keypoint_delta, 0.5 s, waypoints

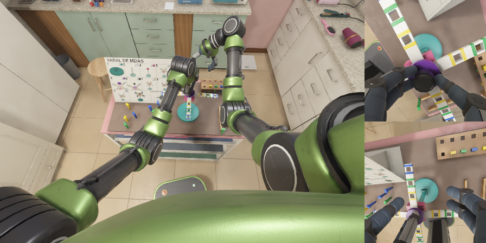R 107 597 617, -14 99 6, 99 15 -8, 65, tips 0 -42 145, 12 41 147, -12 41 147. L 40 673 520, 0 100 0, 57 0 82, 27, tips 0 23 146, 12 -21 147, -12 -22 147. Base. Camera 934, 0 90 44, 100 0 0

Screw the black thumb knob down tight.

R499500500497499500505500499t500499500i500501500m500501500 L502500499502499467496499534t500493497i500505498m500505497 B500500500
